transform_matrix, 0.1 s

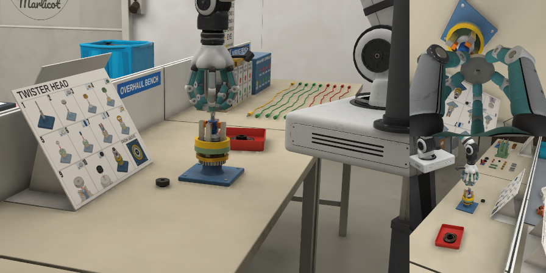R 508 45 204, 0 1 -100, -11 99 1, 48, tips 0 -33 146, 31 -11 146, 18 25 146, -19 26 146, -30 -10 146. Camera -504 1169 490, 66 -71 -24, -73 -68 1
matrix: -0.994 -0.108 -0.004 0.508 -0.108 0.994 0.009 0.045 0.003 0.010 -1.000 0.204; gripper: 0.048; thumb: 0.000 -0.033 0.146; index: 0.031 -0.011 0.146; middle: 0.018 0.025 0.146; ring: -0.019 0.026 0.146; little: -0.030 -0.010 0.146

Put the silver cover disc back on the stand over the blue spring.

matrix: -0.987 -0.160 0.000 0.525 -0.160 0.987 0.002 0.023 0.000 0.002 -1.000 0.200; gripper: 0.033; thumb: 0.000 -0.023 0.142; index: 0.016 -0.005 0.140; middle: 0.009 0.013 0.140; ring: -0.010 0.013 0.140; little: -0.015 -0.005 0.140
